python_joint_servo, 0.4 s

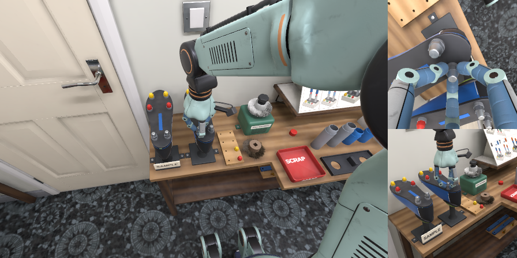R joints -18 5 106 -4 59 -100, 397 126 200, 0 0 -100, -50 87 0, 15, tips 0 -15 147, 14 8 147, -13 8 148. Torso joints 164. Base. Head -9 52. Camera 55 198 647, 61 -10 -79, -16 -99 0
arm.servo_j([-0.316, 0.088, 1.847, -0.075, 1.022, -1.741])
arm.gripper.move(0.015)
arm.move_thumb(0.000, -0.015, 0.147)
arm.move_index(0.014, 0.008, 0.147)
arm.move_middle(-0.013, 0.008, 0.148)
torso.move(0.164)
base.move(0.000, 0.000, 0.000)
head.move(-0.160, 0.908)

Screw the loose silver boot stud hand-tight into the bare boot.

arm.servo_j([-0.316, 0.088, 1.846, -0.075, 1.024, -1.407])
arm.gripper.move(0.000)
arm.move_thumb(0.000, -0.006, 0.142)
arm.move_index(0.000, 0.001, 0.139)
arm.move_middle(0.000, -0.001, 0.139)
